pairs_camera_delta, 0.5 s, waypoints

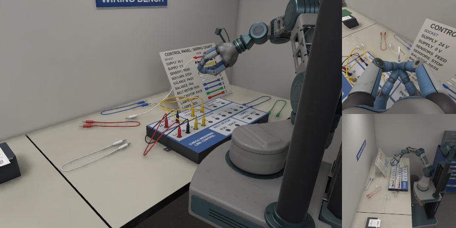R 132 -192 1109, -81 46 35, 49 22 84, 4, tips 0 -13 155, 13 0 155, 0 10 153, -9 0 153. Base. Camera 1317, 0 -91 -41

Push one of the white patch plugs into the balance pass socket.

position x=+70 y=+66 z=+38 rotation rx=-0.1 ry=+0.1 rz=-0.2 grip=-4 thumb thumb_x=+0 thumb_y=+11 thumb_z=-6 index index_x=-19 index_y=+0 index_z=-12 middle middle_x=+0 middle_y=-15 middle_z=-9 ring ring_x=+15 ring_y=+0 ring_z=-9 | base forward=+0 left=+0 turn_left=+0.0
